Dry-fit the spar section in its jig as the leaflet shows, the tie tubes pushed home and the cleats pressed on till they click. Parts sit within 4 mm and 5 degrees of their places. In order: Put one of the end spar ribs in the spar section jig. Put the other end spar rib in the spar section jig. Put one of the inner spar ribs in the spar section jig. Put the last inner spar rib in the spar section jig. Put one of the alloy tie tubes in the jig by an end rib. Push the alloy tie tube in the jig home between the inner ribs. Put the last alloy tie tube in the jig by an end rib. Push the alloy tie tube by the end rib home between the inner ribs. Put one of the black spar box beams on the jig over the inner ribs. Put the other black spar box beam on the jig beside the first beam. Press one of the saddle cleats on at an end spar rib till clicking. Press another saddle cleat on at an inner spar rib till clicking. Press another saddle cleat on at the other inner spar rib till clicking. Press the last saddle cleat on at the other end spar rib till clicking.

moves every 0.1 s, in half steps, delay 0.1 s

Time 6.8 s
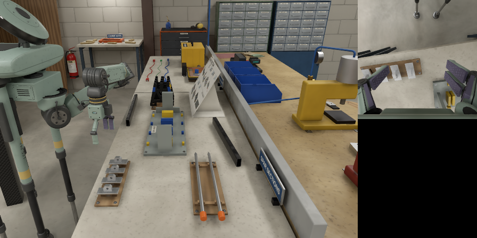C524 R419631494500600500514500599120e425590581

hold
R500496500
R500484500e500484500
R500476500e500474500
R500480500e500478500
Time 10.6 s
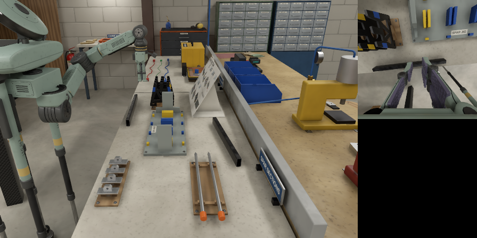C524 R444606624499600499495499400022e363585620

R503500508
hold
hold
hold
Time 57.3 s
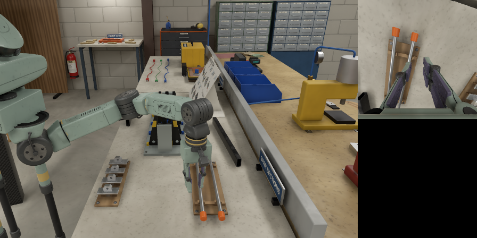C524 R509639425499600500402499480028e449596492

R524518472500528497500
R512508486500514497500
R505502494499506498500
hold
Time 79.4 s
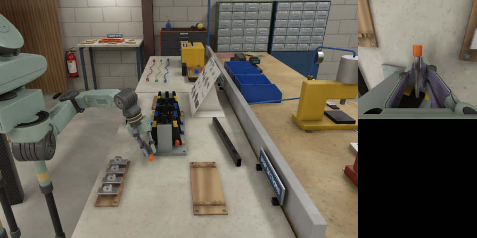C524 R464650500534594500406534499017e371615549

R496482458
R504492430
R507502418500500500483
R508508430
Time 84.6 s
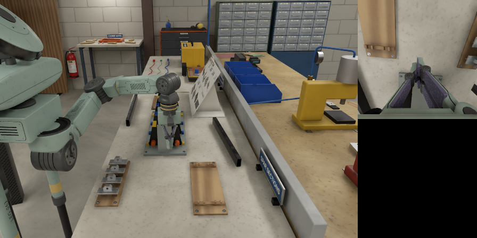C524 R486636487500600500401500489000e409595529

B505496503
B506496503
B506496503
B506496503
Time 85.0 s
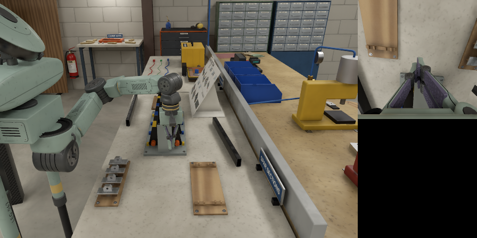C524 R488636487500600500401500488000e410595528

B507495504
B508495504
B508495504
B508494504
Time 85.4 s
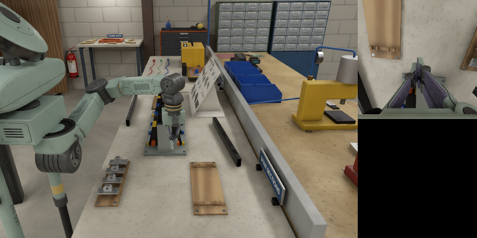C524 R491636486500600500401500487000e413595526

B509494505
B509494505
B509494505
B509494505
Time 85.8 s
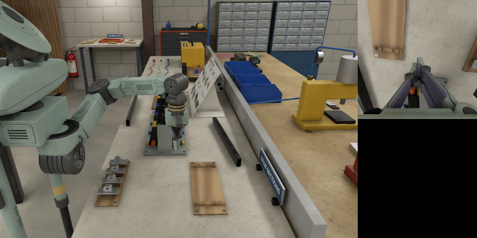C524 R493636486500600500401500486000e415595525

B509494505
B509494504
B509494504
B509494505
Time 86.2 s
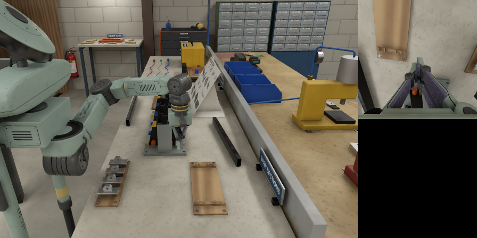C524 R496636485500600500401500484000e417595523

B509494505
B508495504
B508495504
B507495504
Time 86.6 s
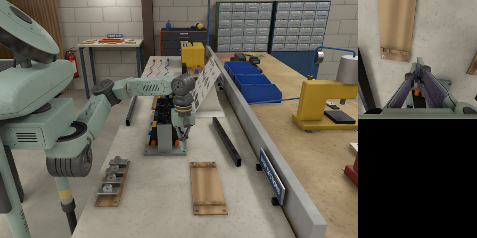C524 R500636484500600500401500483000e420595521

B507495504
B506496503
B506496503
B505497503
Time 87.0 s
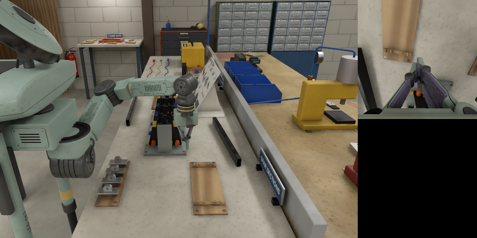C524 R502636484500600500402500482000e422595520

B505497502
B504497502
B503498502
hold
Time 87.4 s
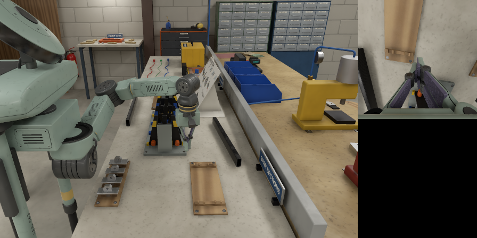C524 R503636484500600500402500481000e423595519

B501499500
hold
hold
hold
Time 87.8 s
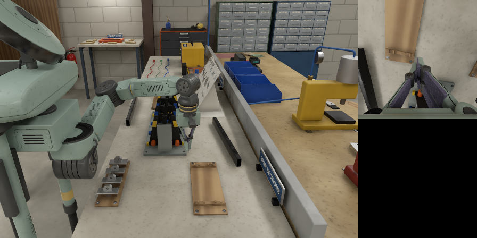C524 R504636483500600500402500481000e423595519

hold
hold
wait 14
R511500515500500500533
R524500529
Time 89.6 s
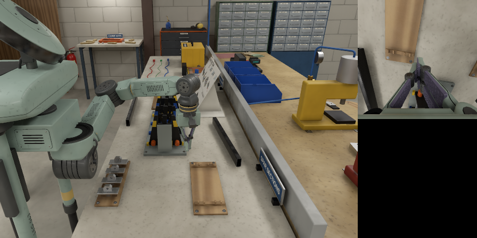C524 R504636484500600500402500481000e423595519

R541502549500502500500
R553502563
R560502572500502500500e533488491
R563502575e537476486
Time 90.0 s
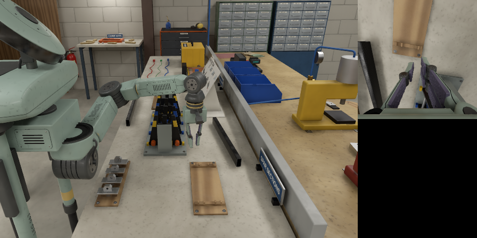C524 R512636493499600500402499482021e428596519

R566498580502502499500e544484485
R567500578502504499500
R566500580
R568502579500502497500
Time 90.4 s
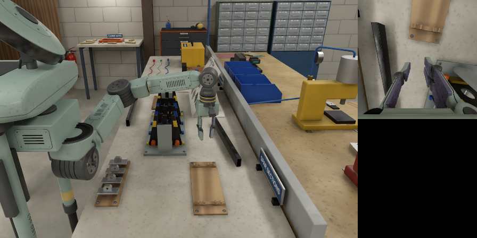C524 R525636509499600499401499484033e438594516

R566500580502502496500
R565502579503504498500
R564500574
R561502569502502499500
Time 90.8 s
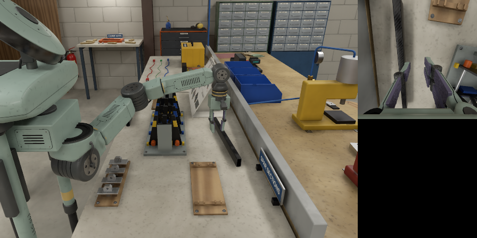C524 R541636528499600499401499487033e458596508

R543502552
R528500532
R516498518
R509498508
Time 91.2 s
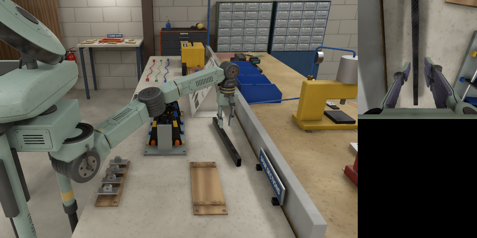C524 R549636537500600499401499487033e470597500

hold
hold
hold
hold
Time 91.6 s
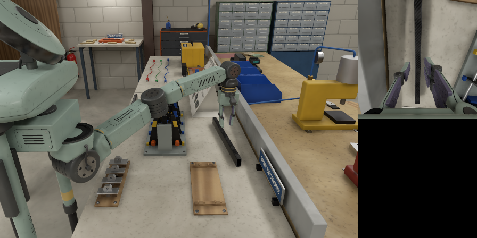C524 R550636538500600500401500487033e472597499

hold
R498516501
R498532504
R498546504
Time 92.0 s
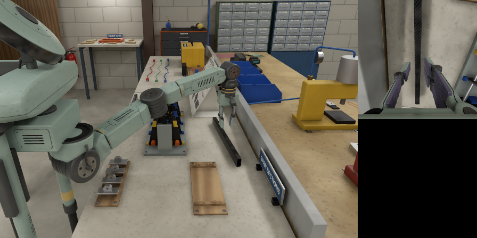C524 R550638538500600500401500487033e471598500

R498550501
R500552500
R500552500
R500546500500502500500
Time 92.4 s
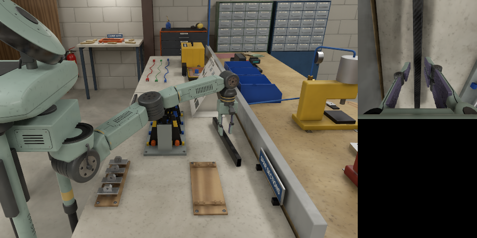C524 R549649539500600500401500487033e468602504

R500534500
R500518500500500500500
R500506500
hold
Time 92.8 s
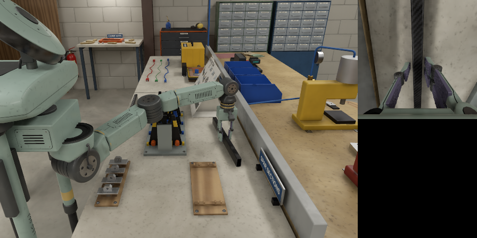C524 R549655539500600500401500488033e466606505

R500500500500500500467
hold
hold
hold
hold
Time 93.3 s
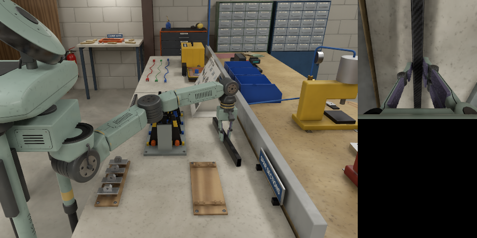C524 R549655539500600500401500487020e466606505

hold
hold
hold
hold
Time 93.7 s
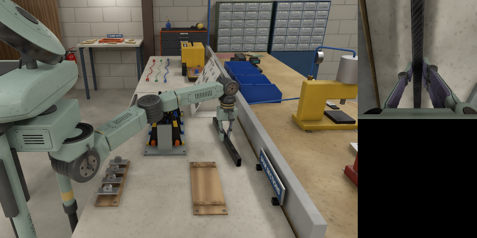C524 R549655539500600500401500487019e466606505

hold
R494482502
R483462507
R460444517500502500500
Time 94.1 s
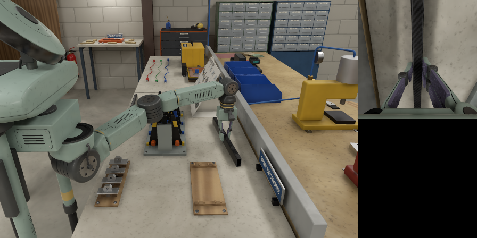C524 R549654539500600500401500488019e466606506

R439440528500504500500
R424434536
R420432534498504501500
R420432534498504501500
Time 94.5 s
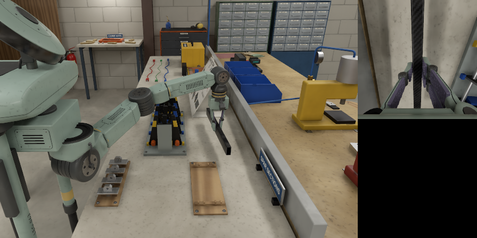C524 R538642544500600501401500489019e456599510

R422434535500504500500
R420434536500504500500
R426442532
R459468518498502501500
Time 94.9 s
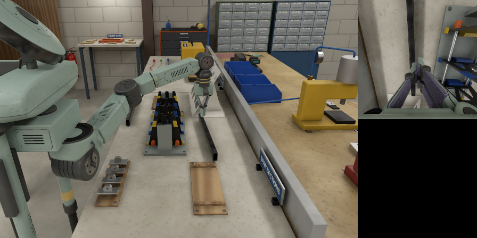C524 R521627552501600501400501493000e442592514

hold
hold
R514514495500500500533
R526526488
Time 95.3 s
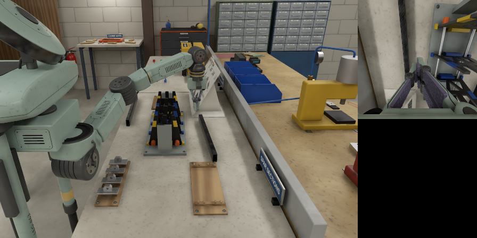C524 R516623554500600500400500494000e439590514

R546546478500498500500
R555556474
R548548477501498502500
R532532486
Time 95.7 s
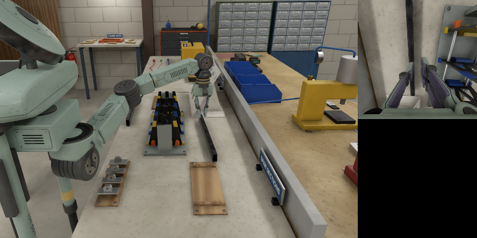C524 R524632550500600500400500493021e444594514

R517516493
R506508498
hold
R502500499
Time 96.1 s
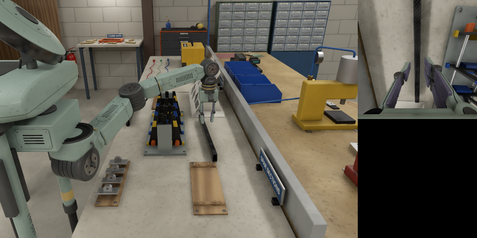C524 R528636548500600500400500492033e448596513

hold
hold
hold
R500516500
R500534500497500500500
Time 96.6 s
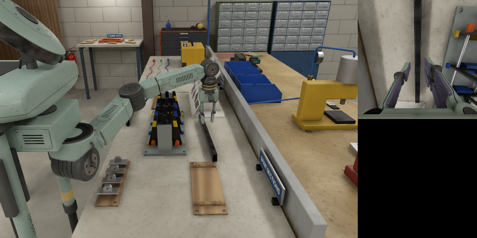C524 R529637548500600500400500492033e448597513

R500546500
R500548500
R500550500
R500550500
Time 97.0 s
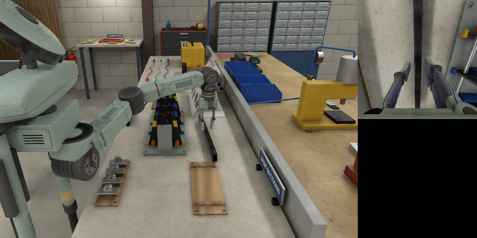C524 R529646548500600499400500492033e446601515

R500544500
R499534498
R500520500
hold
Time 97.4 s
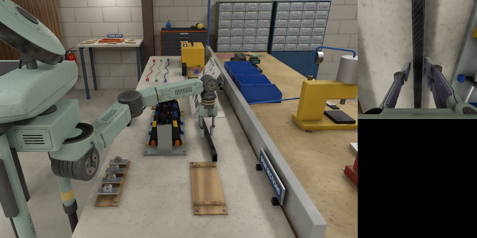C524 R529655548500600499400500492033e445606517

hold
R499498498500500500467
hold
R498500501
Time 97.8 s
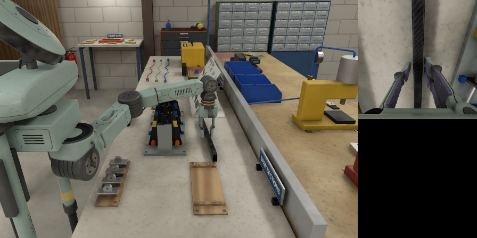C524 R529655548500600499400500492030e445606517

hold
hold
hold
hold
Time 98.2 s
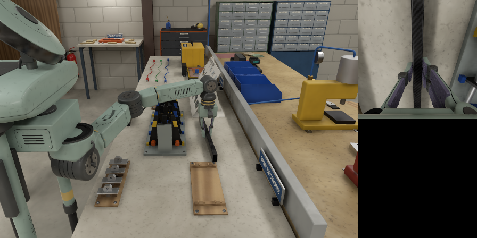C524 R529655548500600499400500492020e445606517

hold
hold
hold
R498484501
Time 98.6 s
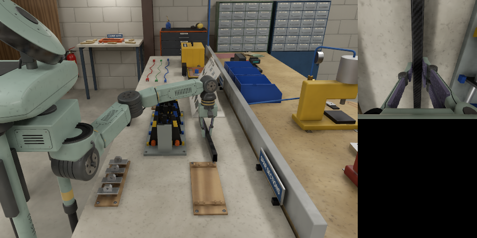C524 R529655548500600499400500492019e445606517

R492464503
R479440508
R462426516
R449418522500502500500
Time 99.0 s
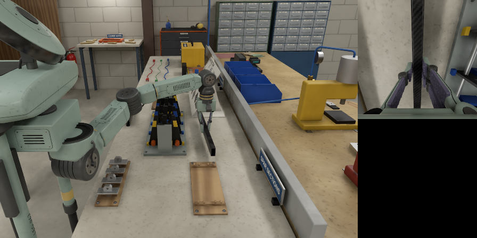C524 R525646549500600499400500492019e444602516

R445420526
R443422527500502500500
R440420527500502500500
R439420525500504500500
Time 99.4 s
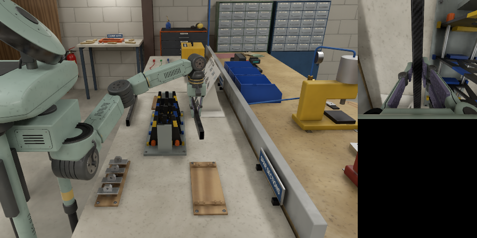C524 R514629555501600499400501494019e436594516

R440424527
R434434531501502502500
R423444534501502502500
R417464536500504500500
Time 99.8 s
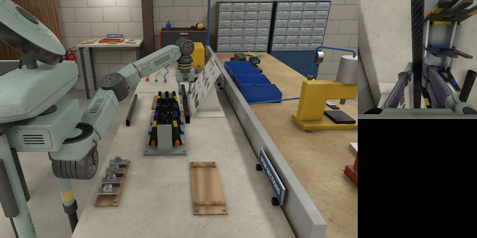C524 R500614561500600500400500496019e430587515

R423484534e453502507
R440498527
R465506516
R485506506501502502500
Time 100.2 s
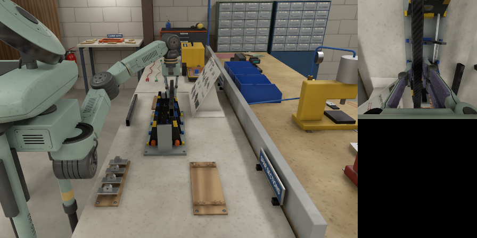C524 R485611567501600499400501498019e420586516

R492504503
hold
hold
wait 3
R500506500498500501500
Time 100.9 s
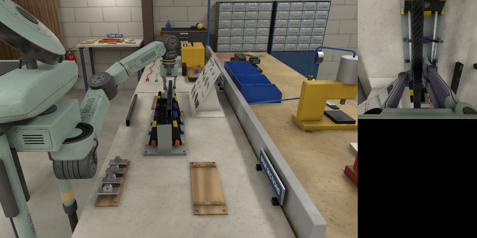C524 R484612568500600500400500498019e418586516

R499514498
R499518498
R500520500
R500522500
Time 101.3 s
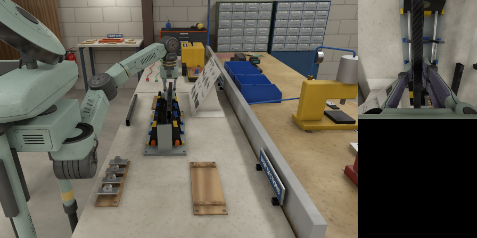C524 R484615568500600499400500498019e417588517

R500526500
R500526500
R500526500
R500524500
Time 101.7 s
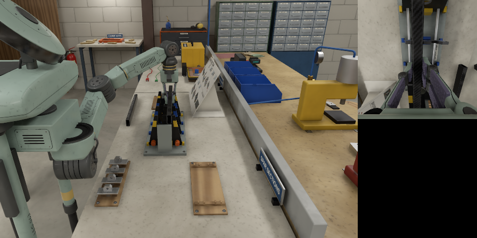C524 R484620568500600499400500498019e416590518

R500522500
R500514500
hold
hold
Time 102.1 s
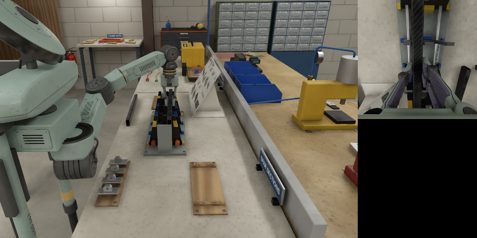C524 R484624568500600499400500498019e414592519

R500500500500500500510
R500500500500500500506
hold
hold
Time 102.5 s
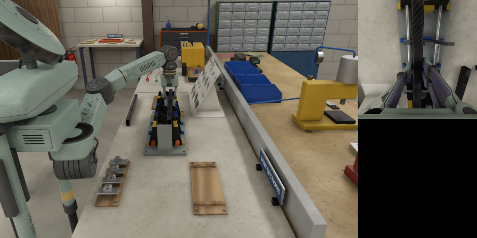C524 R484624568500600499400500498025e414592519

R500494500
R500482500
R500468500
R500454500
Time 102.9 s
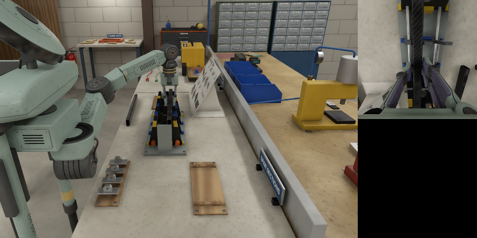C524 R484620568500600499400500498025e415591518

R500452500
R502462499
R499478498
R500490500
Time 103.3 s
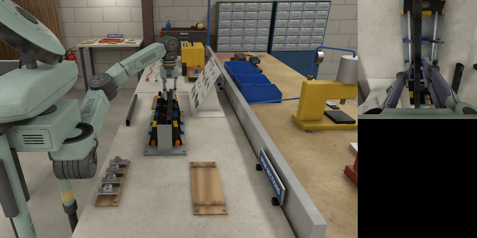C524 R484613568500600499400500498025e418587517

hold
hold
hold
Re500508503
Re502520506
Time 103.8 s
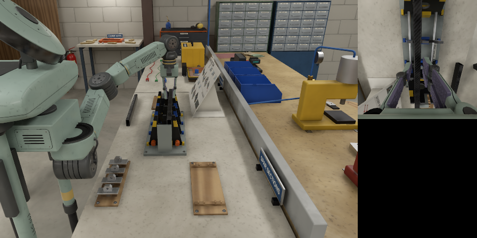C524 R484612568500600499400500498025e419587517

hold
Re505510504
hold
hold
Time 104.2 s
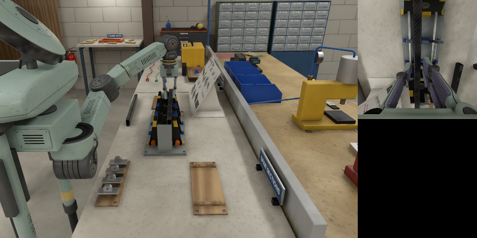C524 R484612568500600499400500498025e419589517

hold
B499501500
B497504500
B495508500
B492513500
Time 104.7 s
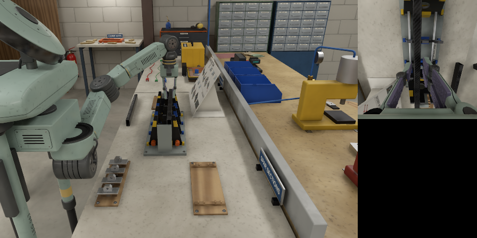C524 R483612568500600499400500498025e419590519

B488518500
B485523500
B482527501
B481530501
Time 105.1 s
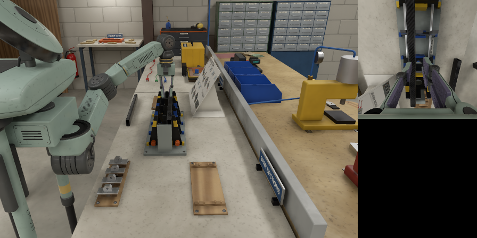C524 R479612575500600499400500498025e415590525

B479533501
B477535500
B475537500
B473540500
